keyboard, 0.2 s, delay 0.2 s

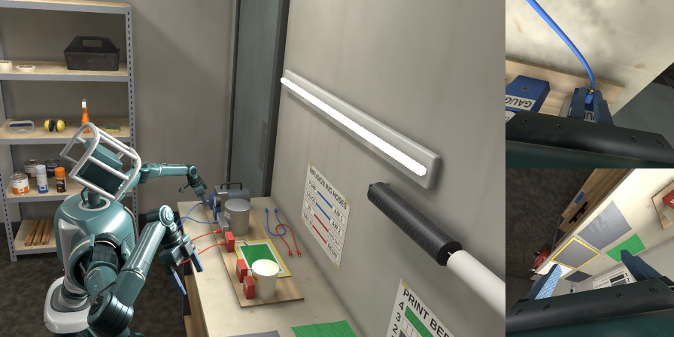R -124 810 1055, 45 88 -15, 31 0 95, 110. L -177 1086 2075, 39 91 12, -30 0 95, 16. Base. Camera 1137, 3 39 92, 100 -7 0

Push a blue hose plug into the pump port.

L> d7 w2 x16
